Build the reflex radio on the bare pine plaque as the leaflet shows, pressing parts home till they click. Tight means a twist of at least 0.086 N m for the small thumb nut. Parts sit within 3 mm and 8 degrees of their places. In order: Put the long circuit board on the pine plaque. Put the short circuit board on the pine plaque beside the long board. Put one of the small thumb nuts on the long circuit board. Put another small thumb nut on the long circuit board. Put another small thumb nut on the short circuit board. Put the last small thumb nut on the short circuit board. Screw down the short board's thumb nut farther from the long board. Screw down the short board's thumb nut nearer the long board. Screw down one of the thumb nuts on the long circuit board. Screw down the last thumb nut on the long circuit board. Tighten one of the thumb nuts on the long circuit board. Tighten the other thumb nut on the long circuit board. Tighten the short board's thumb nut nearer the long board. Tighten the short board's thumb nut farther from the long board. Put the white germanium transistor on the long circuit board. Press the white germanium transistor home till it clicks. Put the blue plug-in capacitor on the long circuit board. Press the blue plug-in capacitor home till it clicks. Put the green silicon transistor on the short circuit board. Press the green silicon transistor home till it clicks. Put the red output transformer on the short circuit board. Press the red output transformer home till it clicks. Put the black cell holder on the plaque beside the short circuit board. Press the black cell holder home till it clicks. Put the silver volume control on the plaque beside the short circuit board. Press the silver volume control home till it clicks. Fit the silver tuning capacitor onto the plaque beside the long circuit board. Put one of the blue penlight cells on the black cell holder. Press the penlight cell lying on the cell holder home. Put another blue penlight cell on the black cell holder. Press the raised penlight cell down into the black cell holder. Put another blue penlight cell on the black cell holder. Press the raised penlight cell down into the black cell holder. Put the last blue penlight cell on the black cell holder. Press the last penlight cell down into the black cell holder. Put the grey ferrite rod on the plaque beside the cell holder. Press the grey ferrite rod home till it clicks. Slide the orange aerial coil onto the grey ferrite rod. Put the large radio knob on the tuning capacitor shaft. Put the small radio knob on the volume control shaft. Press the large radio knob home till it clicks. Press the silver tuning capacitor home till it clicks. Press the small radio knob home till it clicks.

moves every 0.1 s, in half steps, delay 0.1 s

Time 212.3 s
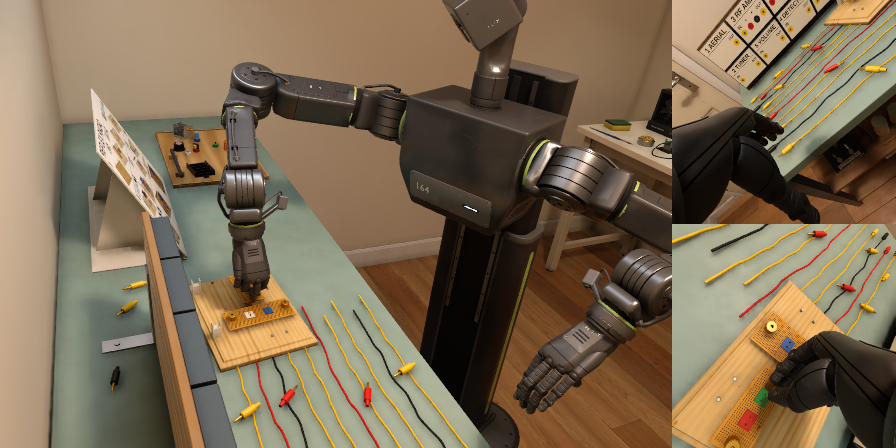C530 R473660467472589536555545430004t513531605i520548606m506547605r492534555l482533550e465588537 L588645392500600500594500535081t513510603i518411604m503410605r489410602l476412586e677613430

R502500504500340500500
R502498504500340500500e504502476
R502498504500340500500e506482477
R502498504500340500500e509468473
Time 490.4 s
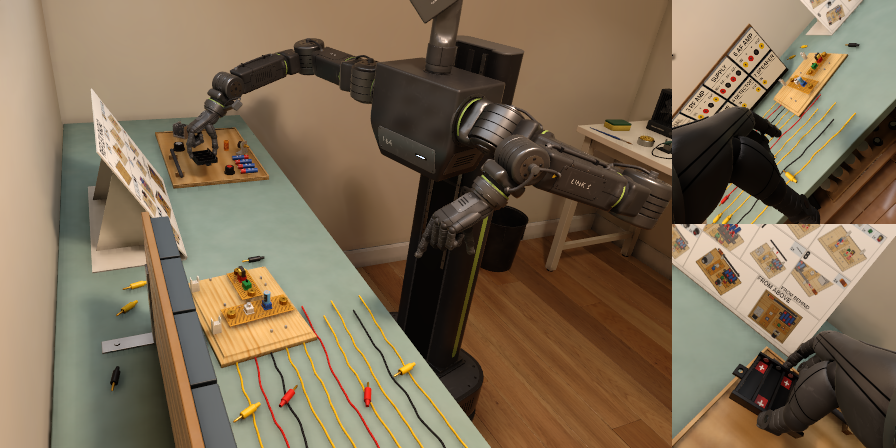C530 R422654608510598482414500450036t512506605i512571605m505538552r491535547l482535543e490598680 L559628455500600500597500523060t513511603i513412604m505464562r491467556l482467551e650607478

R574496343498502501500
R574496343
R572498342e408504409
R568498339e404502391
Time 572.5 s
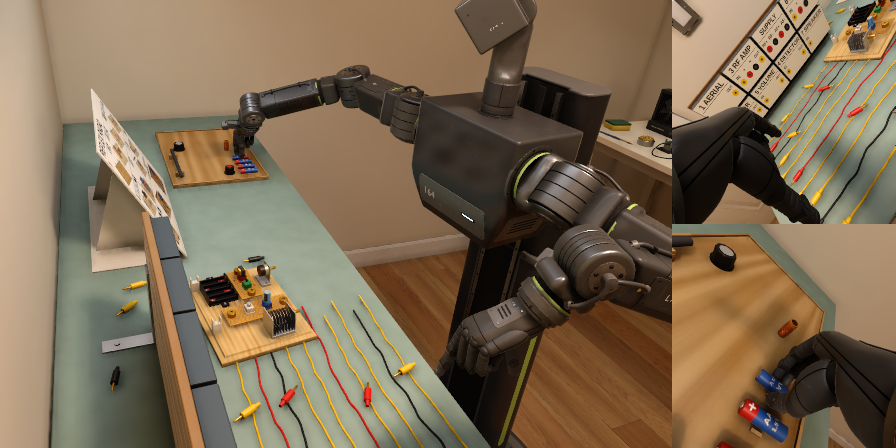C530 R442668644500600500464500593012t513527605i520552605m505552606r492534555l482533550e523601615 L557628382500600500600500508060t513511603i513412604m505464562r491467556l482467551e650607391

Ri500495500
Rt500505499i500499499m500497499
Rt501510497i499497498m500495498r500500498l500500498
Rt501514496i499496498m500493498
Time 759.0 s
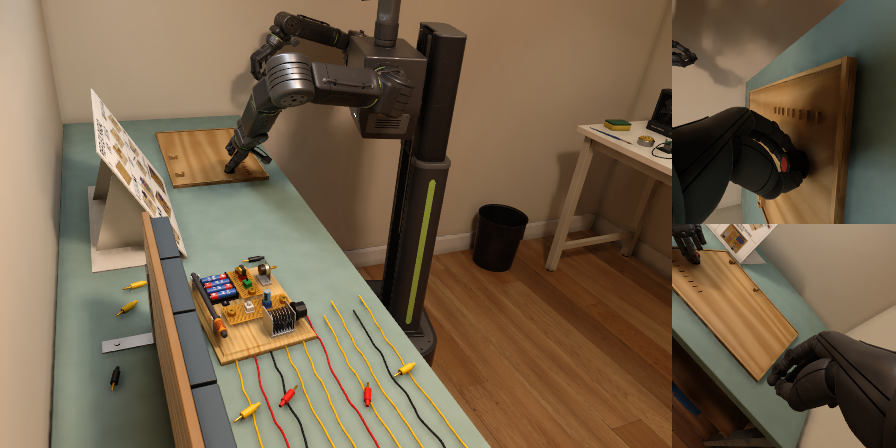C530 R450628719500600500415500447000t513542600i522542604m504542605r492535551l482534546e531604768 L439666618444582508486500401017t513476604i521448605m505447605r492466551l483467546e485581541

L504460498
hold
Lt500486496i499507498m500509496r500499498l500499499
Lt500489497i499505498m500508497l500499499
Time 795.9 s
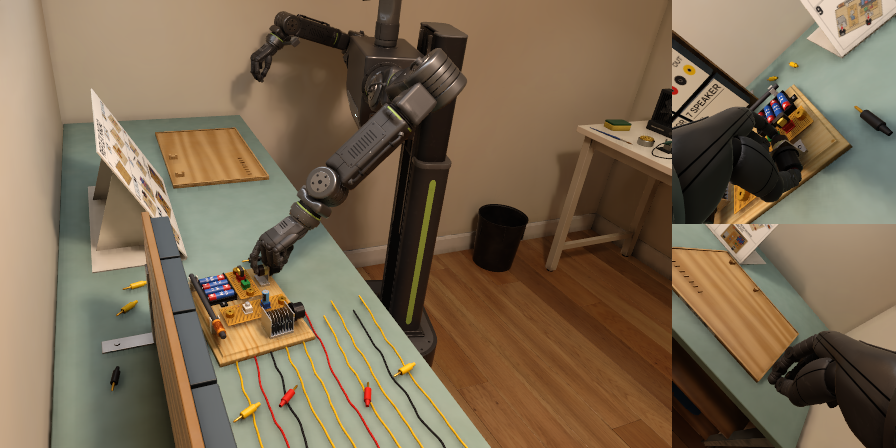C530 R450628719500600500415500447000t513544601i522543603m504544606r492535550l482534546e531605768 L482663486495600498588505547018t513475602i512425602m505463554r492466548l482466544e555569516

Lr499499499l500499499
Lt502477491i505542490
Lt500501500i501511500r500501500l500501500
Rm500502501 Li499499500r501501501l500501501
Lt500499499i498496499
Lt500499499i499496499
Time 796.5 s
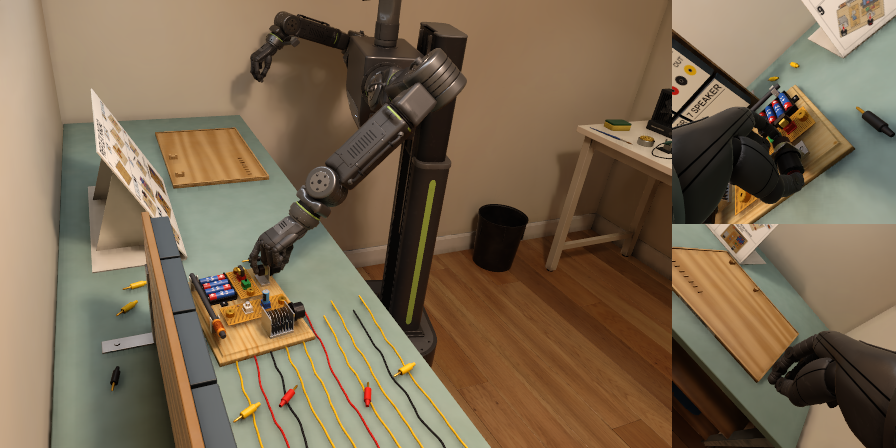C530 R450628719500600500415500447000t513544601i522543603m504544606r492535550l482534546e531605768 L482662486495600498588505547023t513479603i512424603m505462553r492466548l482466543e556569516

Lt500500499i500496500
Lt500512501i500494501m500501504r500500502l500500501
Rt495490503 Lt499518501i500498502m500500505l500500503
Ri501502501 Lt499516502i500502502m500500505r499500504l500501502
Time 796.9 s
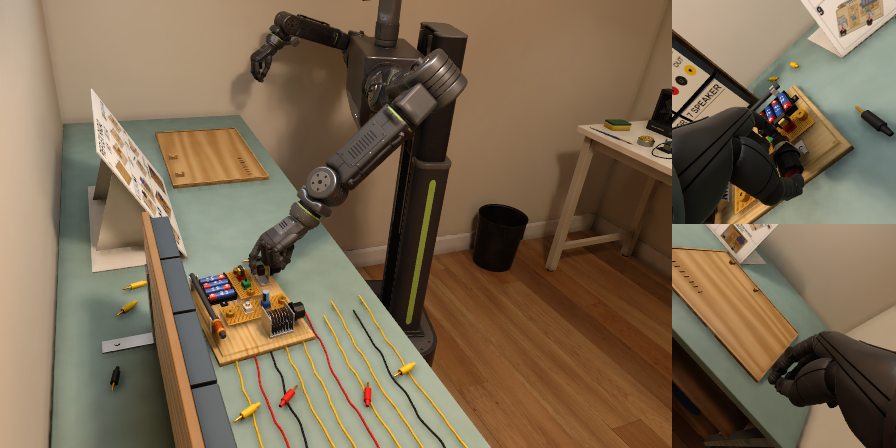C530 R450628719500600500415500447000t513544601i522543603m504543606r492535550l482534546e531605768 L482663486495600498588505547031t513484603i512419603m505463555r493466549l482466544e556569516

Lt499507501i500506502m500500505l501502503
L502480499i500506501m500501504l501501504
Rt495490503 L502448499t500498500i500506501m500501503r500500502
L502412499m500500502
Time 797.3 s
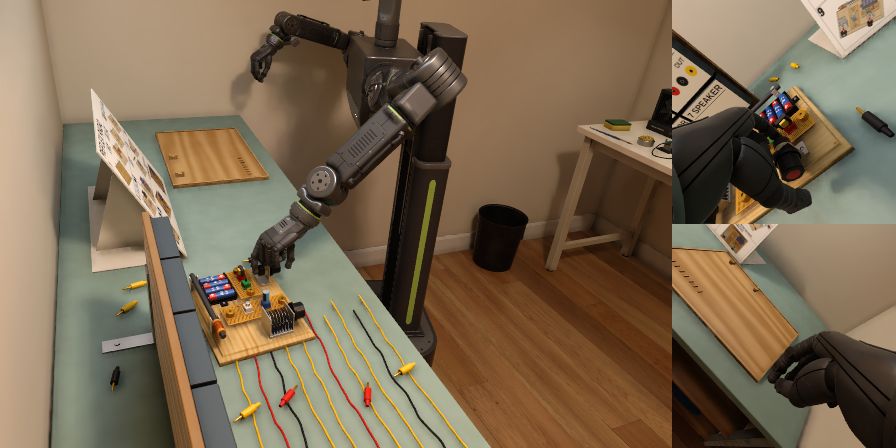C530 R450628719500600500415500447000t513543601i523544603m504543606r492535550l482534546e531605768 L482661486495600498588506547039t512495604i512424605m505463561r492466553l482468548e556569516

L501384502r500500502
Ri499499500 L500376504
Rt502519490i496490496m499490494r500500501l500500501 L498384505
Rt507537472i493481490m498480485r499500500l501500500 L496412506r500500501
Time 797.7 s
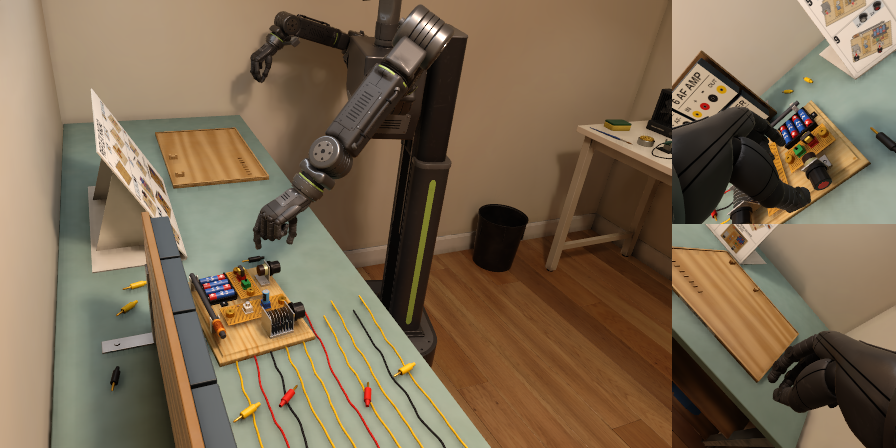C530 R450628719500600500415500447000t508534604i523544604m504545606r492535550l482534546e531605768 L482644485495600498588506548036t512494604i512427606m505463562r492466555l482467550e548551525

Rt510542460i492478487m498476480r500501499l500500499 L498446505
Rt506531473i496487493m500480485r500500498l500500498
Rt502517487i499491495m498486492r500501498
Rt500510494i500495496m498490495r500501498l500500498
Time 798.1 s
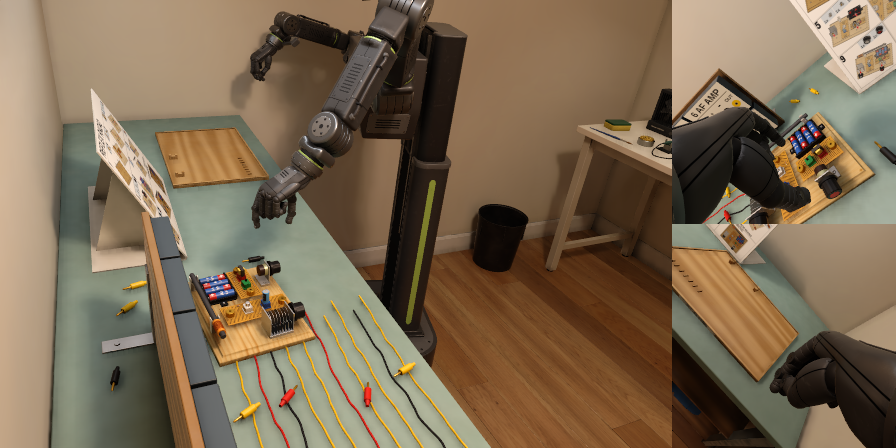C530 R450628719500600500415500447000t513550596i517536601m505541602r492535549l482534545e531605768 L481636486495600498588506547036t512494604i512428606m505463562r492466555l482467550e539540535

Rt498504499i502498498m498494498r500501498
Rt497499502i504503500m498499500r500501498l500501498
Rt496493505i506508503m499506504r500501498
Rt496485508i504509504m501508505
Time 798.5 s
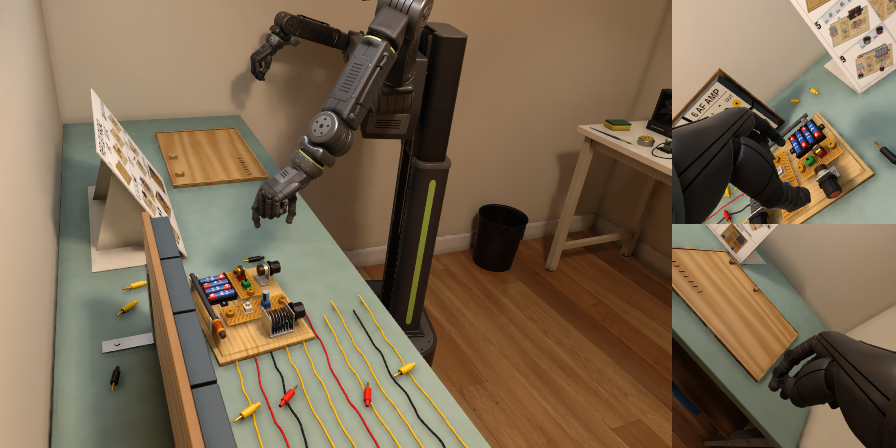C530 R450628719500600500415500447000t512549598i520537599m503538602r492536547l482534543e531605768 L481636486495600498588505547036t512494604i512428606m505463562r492466555l482467550e539540535

Rt496485506r499500500l500500501 L504498498
Rr500499502l501500502
Rt495489503i500501501m500504502r500498503l501499503
Ri500501500r500499503
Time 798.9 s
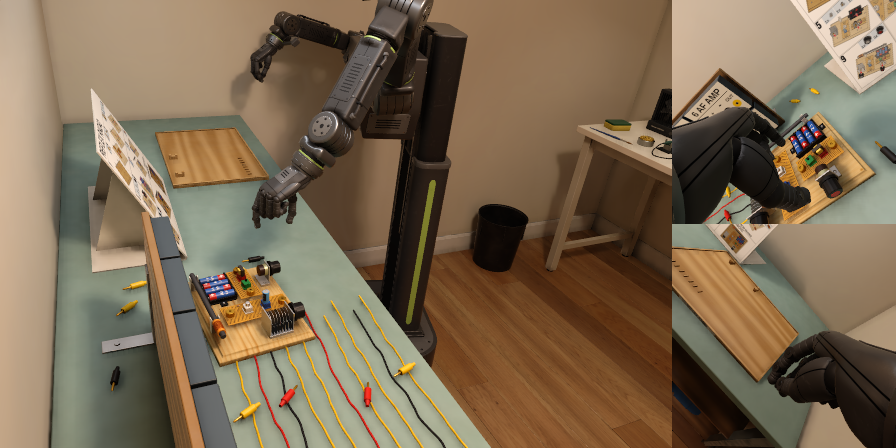C530 R450628719500600500415500447000t513545601i522543603m504541604r492536548l482535543e531605768 L482635486495600498588506547036t512494604i512428606m505463562r492466555l482467550e539540535

Rr500499502
Rl500500501
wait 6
Rr500500501
hold
hold
Ri501501501
Rt495490502m499504502
hold
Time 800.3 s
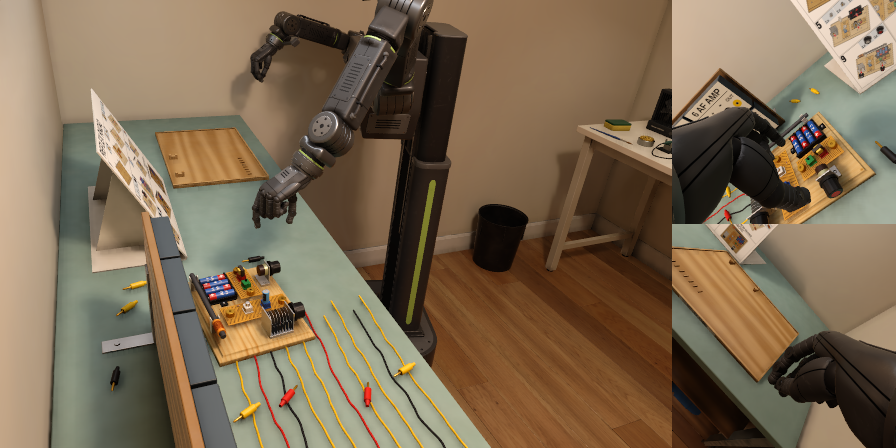C530 R450628719500600500415500447000t513544602i522543603m504541605r492535551l482534546e531605768 L482635486495600498588506547036t512494604i512428606m505463562r492466555l482467550e539540536

hold
hold
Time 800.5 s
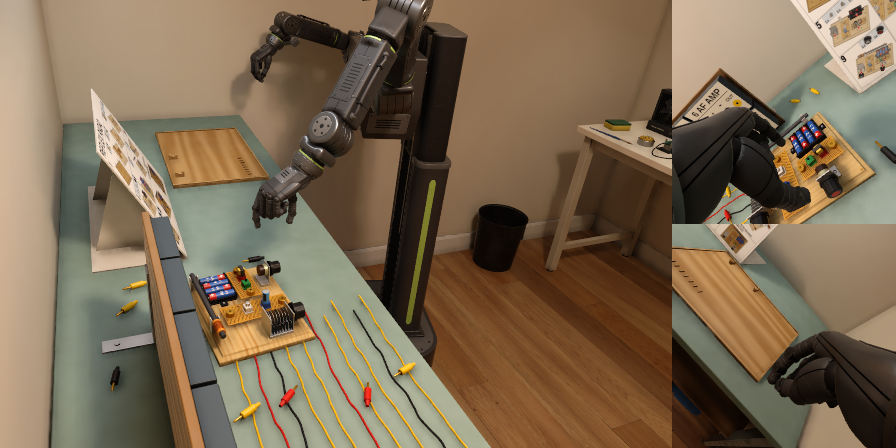C530 R450628719500600500415500447000t512543602i523543603m503541605r492535551l482534546e531605768 L482635486495600498588506547036t512494604i512428606m505463562r492466555l482467550e539540536

Ri500501500
hold
Rt496493502
Ri499499500
hold
Rt501500500i498498500m501499499
Rt501501500i499499501
Rt502502500i499499501
Ri499499501
Rm501498499
hold
Rt500502500i499499500
Rm500498499
Rt500503499i499499500m500497499
Rt500503499i500498499
hold
Ri500498500m500497499
hold
hold
Rt500503500m500497499l500500501
Rt500502500r500500501
Ri499500500r500500502l500499502
Rt500502500r500499502
Rr500499502l501499502
hold
Rt500501500i501500500r500500502
Rl500500501
Rl500500501
hold
hold
hold
Rt499501500
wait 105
done
